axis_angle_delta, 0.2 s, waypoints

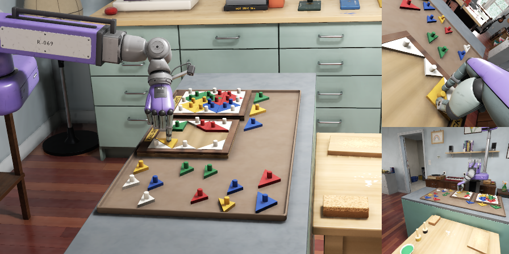R 559 -189 43, 0 0 -100, -2 -100 0, 0, tips 15 35 122, 15 66 123, 7 33 74, -8 29 67, -18 30 59. Base. Camera 631 -1771 688, -1 93 -37, 100 -2 -6

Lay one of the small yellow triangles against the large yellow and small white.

position: 0.0 0.0 1.1; gripper: 0.6; thumb: 0.0 -0.6 0.0; index: 0.0 0.2 0.0; middle: -0.1 0.0 0.7; ring: 0.0 0.1 0.6; little: 0.0 0.1 0.8
base: 0.0 0.0 0.0
